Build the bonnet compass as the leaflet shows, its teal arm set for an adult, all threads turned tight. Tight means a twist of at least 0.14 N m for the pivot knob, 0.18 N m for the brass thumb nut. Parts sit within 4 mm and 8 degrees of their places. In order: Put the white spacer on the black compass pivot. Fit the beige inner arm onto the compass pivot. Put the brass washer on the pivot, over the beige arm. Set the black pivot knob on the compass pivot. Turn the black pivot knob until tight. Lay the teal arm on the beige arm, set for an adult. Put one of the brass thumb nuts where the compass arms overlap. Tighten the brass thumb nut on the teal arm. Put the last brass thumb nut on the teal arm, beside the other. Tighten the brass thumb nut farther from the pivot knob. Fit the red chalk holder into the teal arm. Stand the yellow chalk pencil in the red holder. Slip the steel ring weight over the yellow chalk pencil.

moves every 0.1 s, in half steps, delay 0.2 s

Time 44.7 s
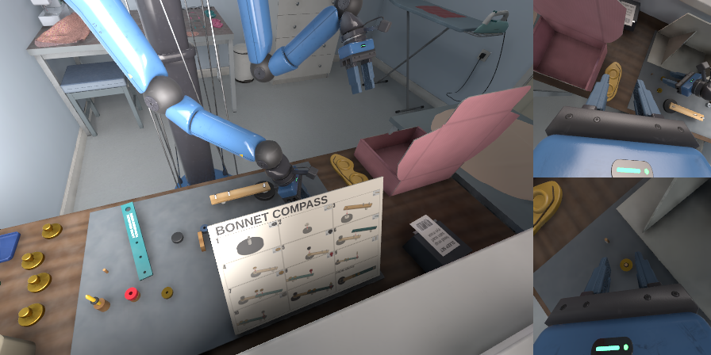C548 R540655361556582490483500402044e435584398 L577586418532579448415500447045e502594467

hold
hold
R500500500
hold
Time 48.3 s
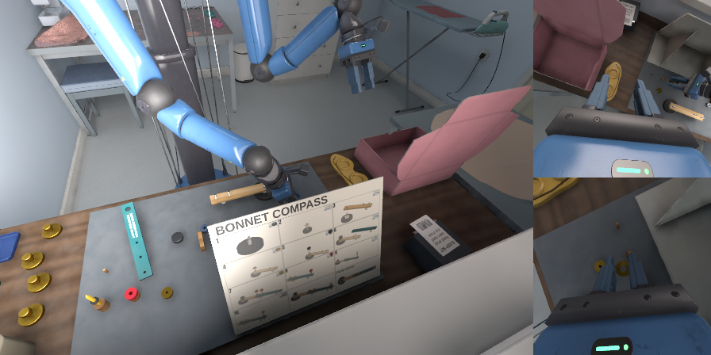C548 R532653364556582509517499401025e431586396 L577586418532579448415500447045e502594467

R457492518500456500500
R462496514500470500500
R472502511500484500500
R484508506
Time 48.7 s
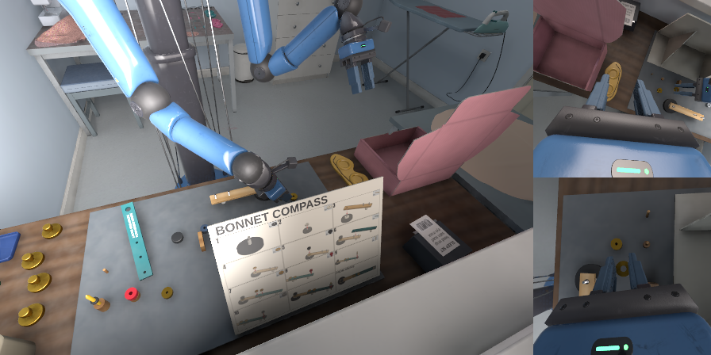C548 R522651369549582530553500415025e428587394 L577586418532579448415500447045e502594467

R491508502
hold
hold
hold
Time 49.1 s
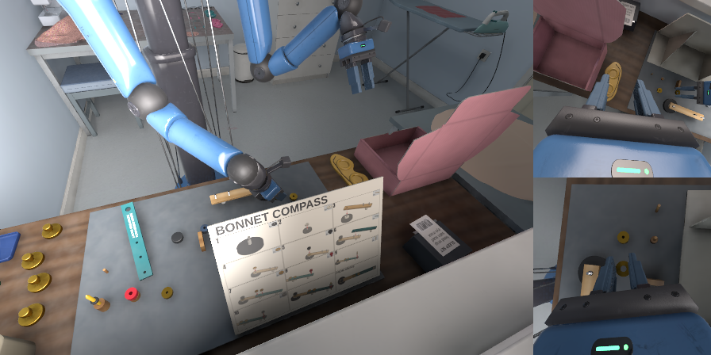C548 R518652370547582533557500418025e426588395 L577586418532579448415500447045e502594467

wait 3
R492500512
R484500524
R474500538
R469498547
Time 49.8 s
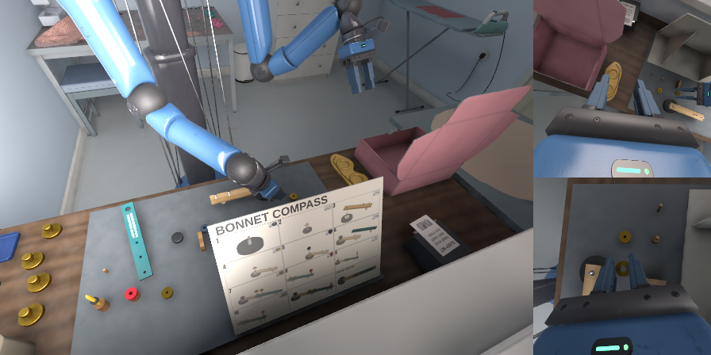C548 R517652372547582532557500418025e425588395 L577586418532579448415500447045e502594467

R466500550
R468500546501500502500
R479504534
R487508519
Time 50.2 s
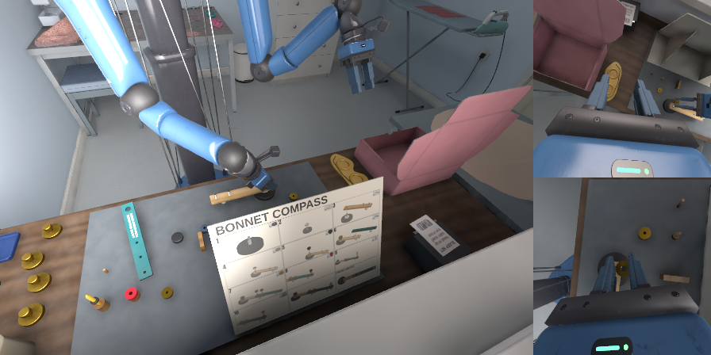C548 R510652383547582532557500418025e414593404 L577586418532579448415500447045e502594467

R494506508
hold
hold
R500500500
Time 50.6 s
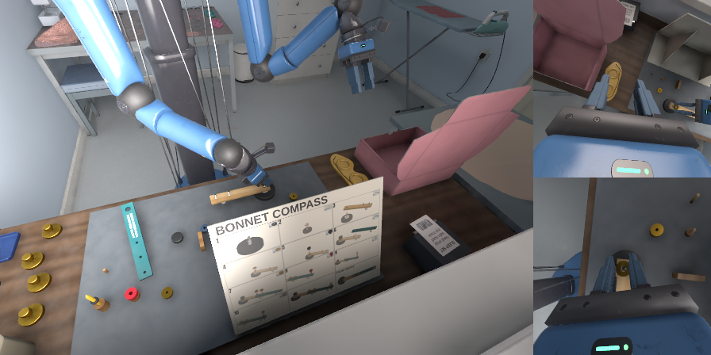C548 R508653385547582533557501418025e412593405 L577586418532579448415500447045e502594467

R500504500
R500508500
R500510500
R500510500
R500508500
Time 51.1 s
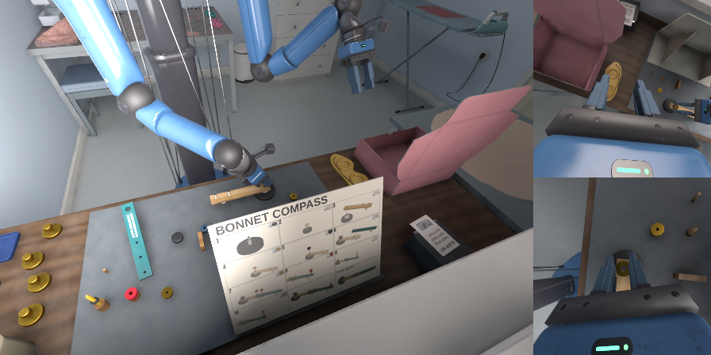C548 R508654385547582533557501418025e412593405 L577586418532579448415500447045e502594467

R500506500
hold
hold
R500500500
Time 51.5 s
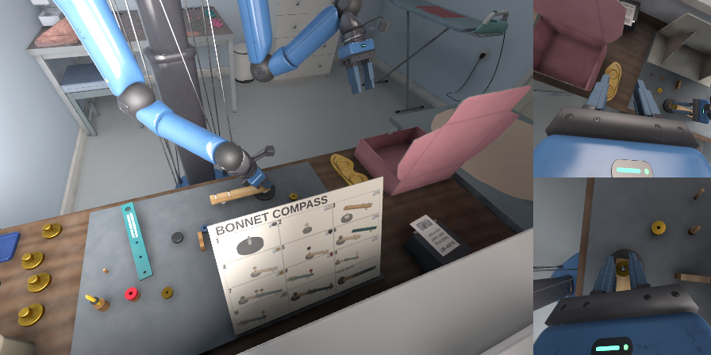C548 R508657385547582533557501418025e412593405 L577586418532579448415500447045e502594467

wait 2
R500500503
R500502503
R500504500
R500506500
R498506501
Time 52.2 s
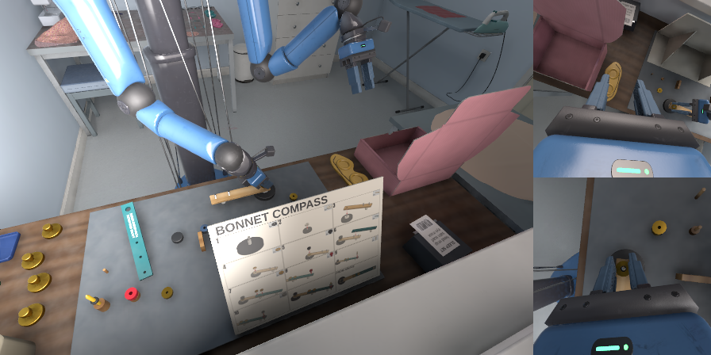C548 R508657386547582533557501418025e412593405 L577586418532579448415500447045e502594467

hold
R497502500
R499502498
hold
R502502499
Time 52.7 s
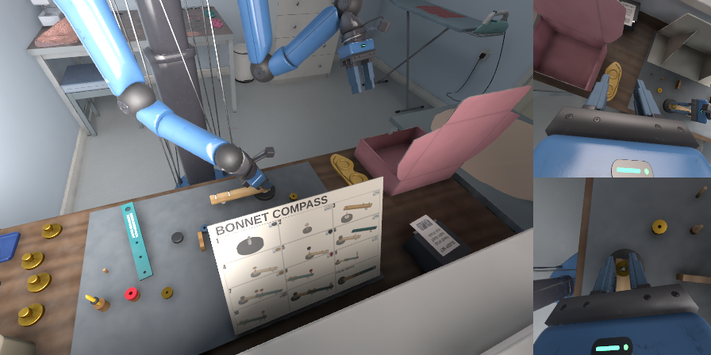C548 R508658386547582533557500418025e412593405 L577586418532579448415500447045e502594467

hold
R501502502
R500502503
R498502504
R498502501
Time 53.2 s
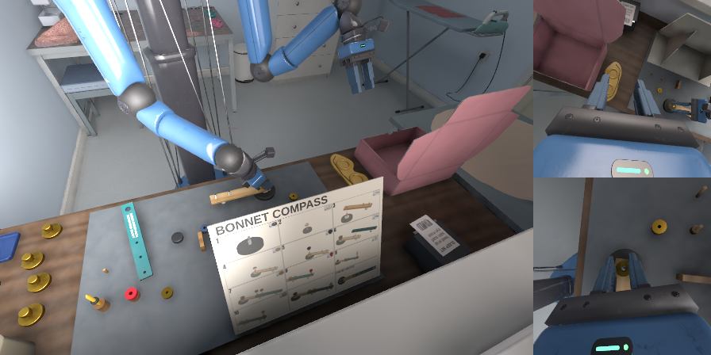C548 R508658385547582533557501418025e413593405 L577586418532579448415500447045e502594467

hold
hold
R500502500500500500513
hold
hold
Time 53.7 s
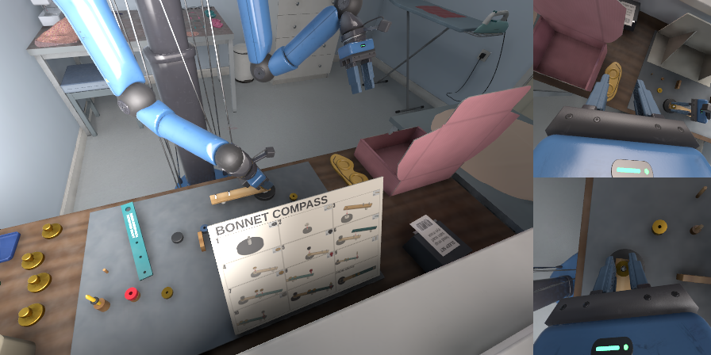C548 R508658386547582533557500418025e413593405 L577586418532579448415500447045e502594467

hold
R499494498
R499480498
R497470497
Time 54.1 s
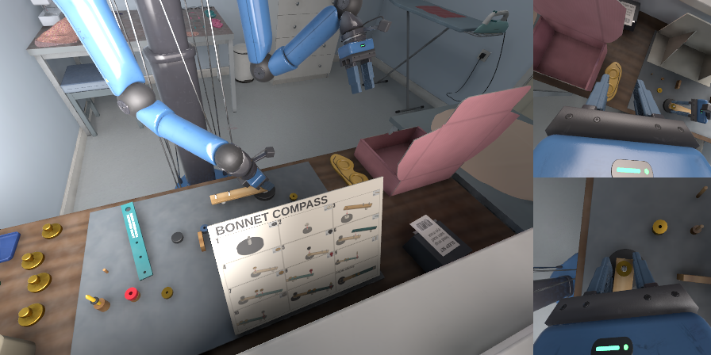C548 R508658386547582533557500418038e412593405 L577586418532579448415500447045e502594467

R492466494
R473472481497494500500
R450480464490486501500
R436490452482476500500
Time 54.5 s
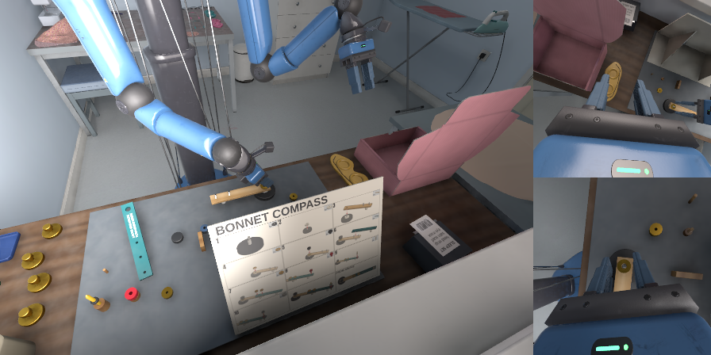C548 R506651384547582533557500418038e411593406 L577586418532579448415500447045e502594467

R432498448472464501500
R432502448469456503512
R435502448469452503500
R434502451470450505500
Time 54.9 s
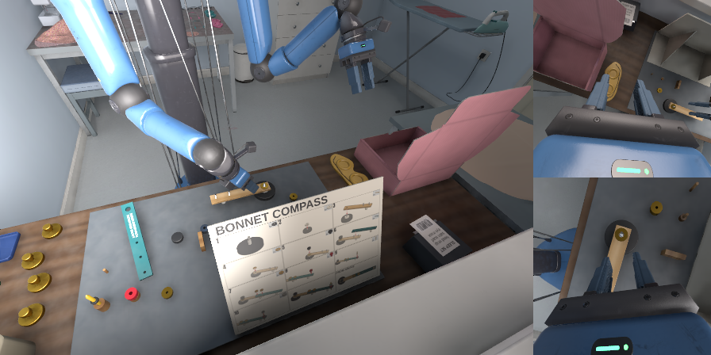C548 R492650374540587528573488433038e406594407 L577586418532579448415500447045e502594467

R434502451468448506500
R434504451471448506500
R433504449474448509500
R433502449475448511500
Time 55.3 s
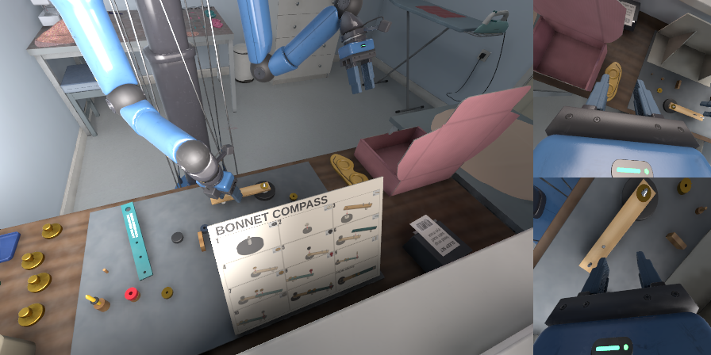C548 R478650363528594520593479470050e404594407 L577586418532579448415500447045e502594467

R434500451477446510500
R434502451479446513500
R434502451480446514500
R435502448483448514500
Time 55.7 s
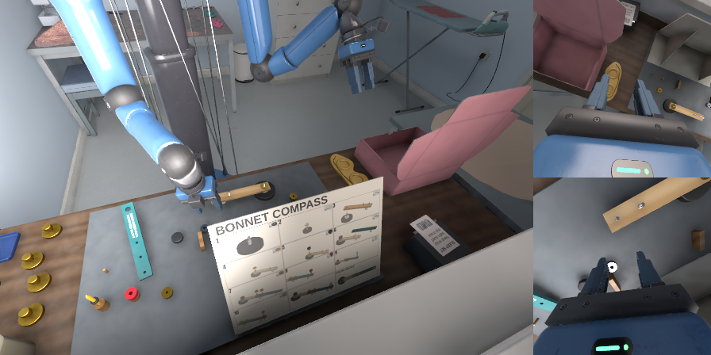C548 R461651350513599510597485518050e403594406 L577586418532579448415500447045e502594467

R432506448486450515500
R437516451489460512500
R446528459492476507500
R464530473495488504500
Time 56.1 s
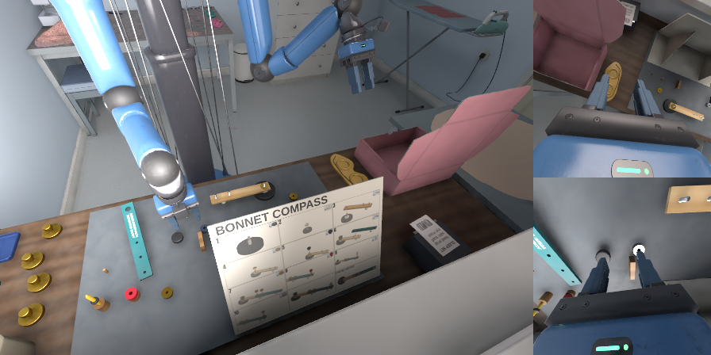C548 R447653339501600502585498552050e402594405 L577586418532579448415500447045e502594467

R482526489
R495518497
hold
hold
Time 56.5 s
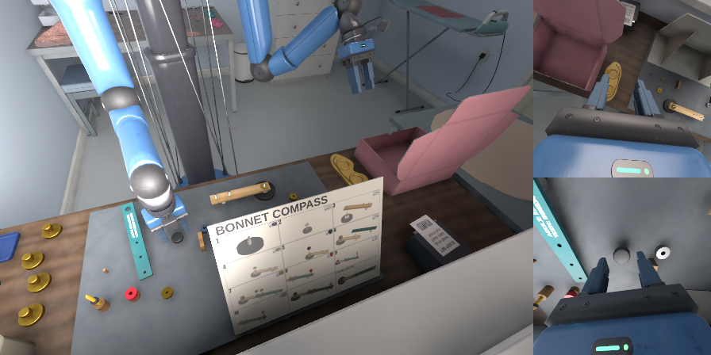C548 R441658335500600500582500557050e402594404 L577586418532579448415500447045e502594467

hold
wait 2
R500508500
R500516500
R500522500
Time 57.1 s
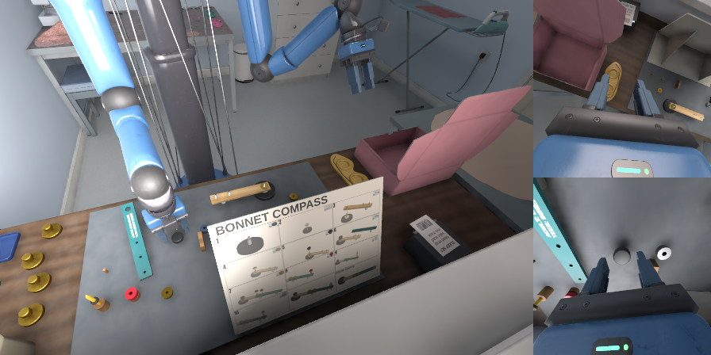C548 R442659335500600500582500557050e402594404 L577586418532579448415500447045e502594467

R498526501
R498522501
R500514500
R500506500
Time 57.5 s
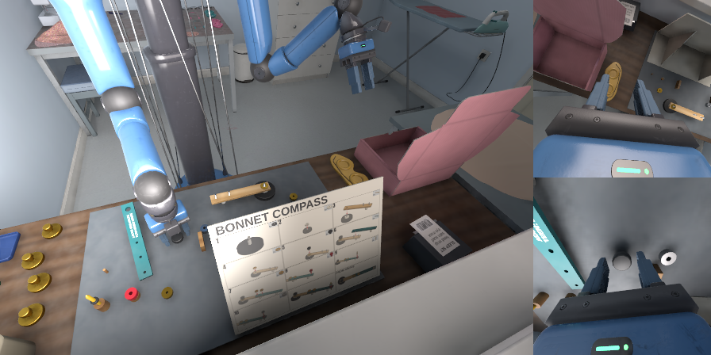C548 R441664335500600500582500557050e402594404 L577586418532579448415500447045e502594467

hold
hold
R500500500502498499477
hold
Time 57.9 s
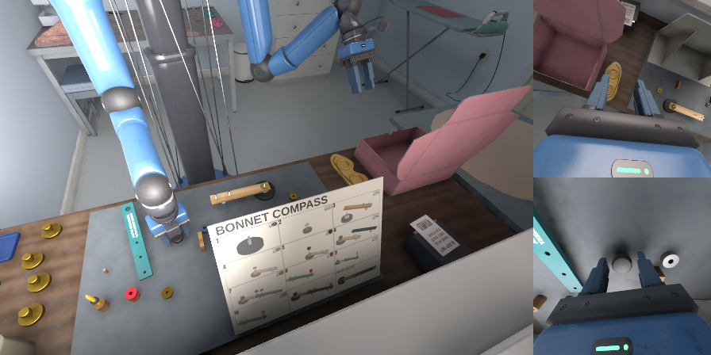C548 R441665335500600500582500557050e402594404 L577586418532579448415500447045e502594467

R500500500500500500500
hold
hold
R500498500
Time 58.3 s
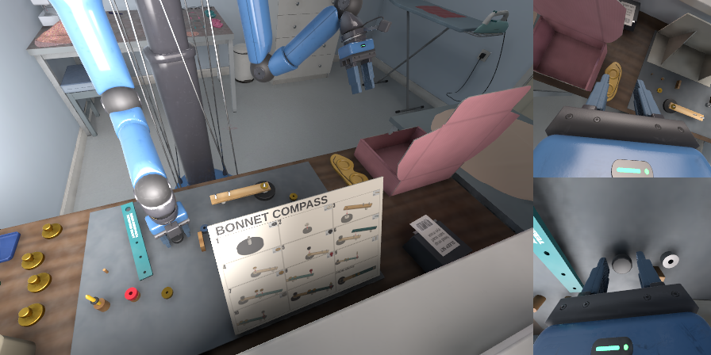C548 R441665335500600501582500557042e402594404 L577586418532579448415500447045e502594467

hold
hold
R500500500500500500492
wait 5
R501488502
R504476505
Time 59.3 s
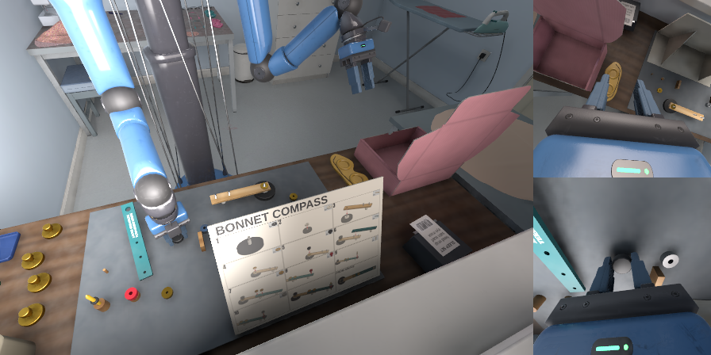C548 R441665335500600500582500557032e402594404 L577586418532579448415500447045e502594467

R520472517500492500500
R537472531500482500500
R548476541500464500500
R551482544500444500500
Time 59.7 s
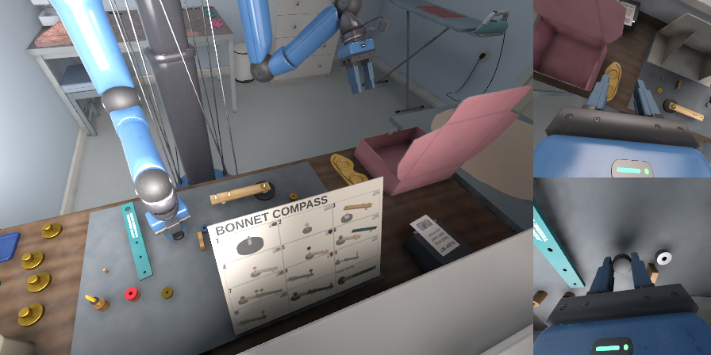C548 R443661337500600500581500559032e402594405 L577586418532579448415500447045e502594467

R548488541502434499500
R542492537502430499500
R541492536502428499500
R541492536500428500500
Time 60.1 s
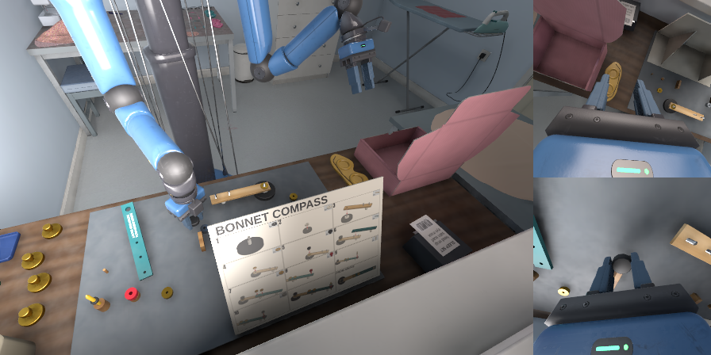C548 R455657347500600500547500588032e403594407 L577586418532579448415500447045e502594467

R543490535500428500500
R541490536502428499500
R541492536502428499500
R540492534500428500500
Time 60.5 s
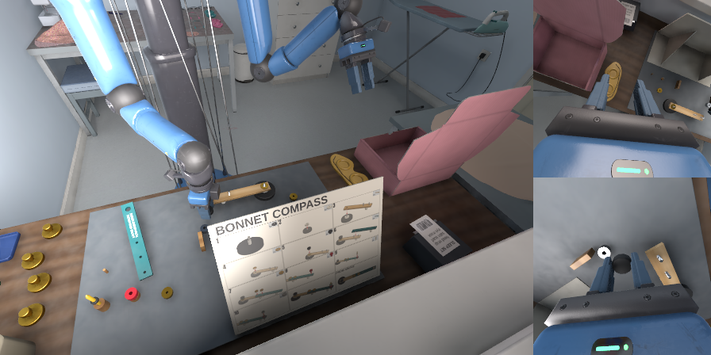C548 R463655354499600500500500600032e404594407 L577586418532579448415500447045e502594467

R540492534500428500500
R541492536502428499500
R541492536502428499500
R541492536500428500500
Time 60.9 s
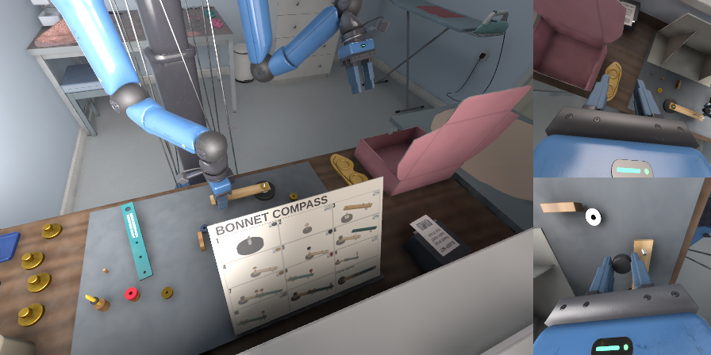C548 R472654362499600500447500585032e407594407 L577586418532579448415500447045e502594467

R541492536500428500500
R543492535502428499500
R543492535502428499500
R541492536500428500500
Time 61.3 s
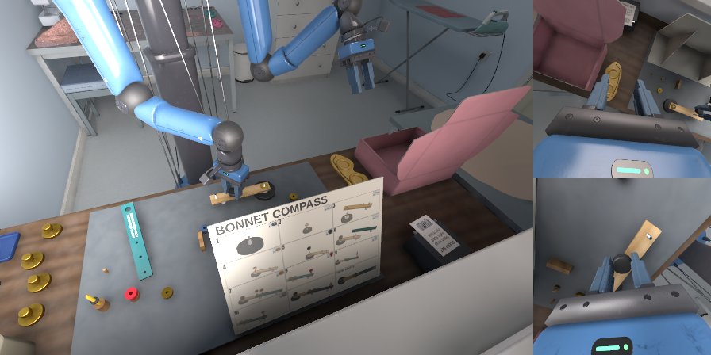C548 R482652370499600500410499543032e411593407 L577586418532579448415500447045e502594467

R545490538499432498500
R548492541500438500500
R549496542502454499500
R545500540502472499500
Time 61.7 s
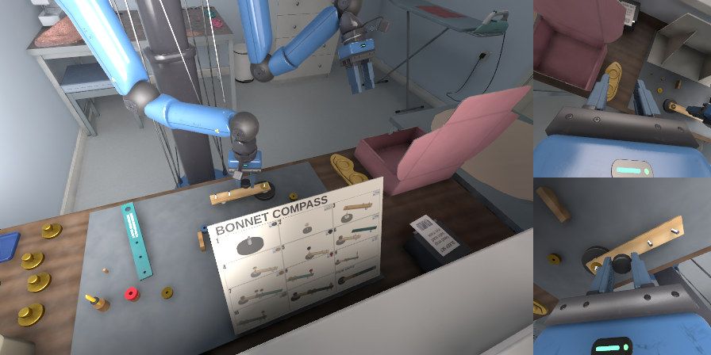C548 R491650378500600500400500490032e417592407 L577586418532579448415500447045e502594467

R532504528500486500500
R519508516
R507506508
hold
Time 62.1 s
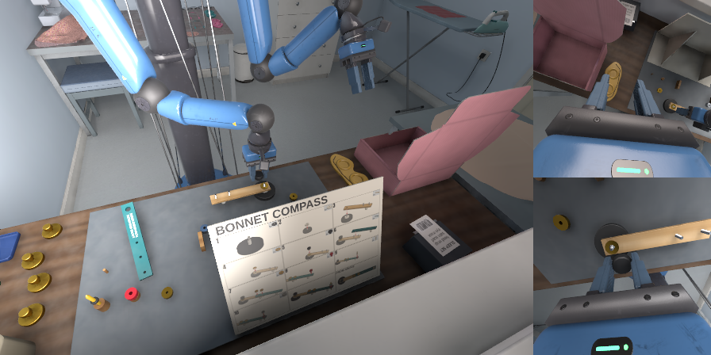C548 R501650386499600500406499466032e424590407 L577586418532579448415500447045e502594467

hold
hold
hold
hold
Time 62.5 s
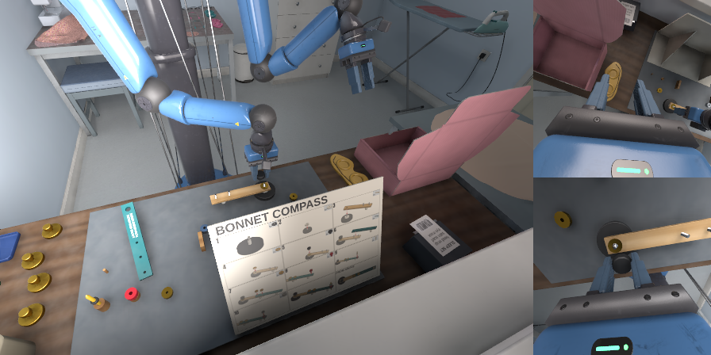C548 R502651387500600500406500466032e424590407 L577586418532579448415500447045e502594467

R500500500
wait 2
R511500491
R520502483500500497500
R520504483
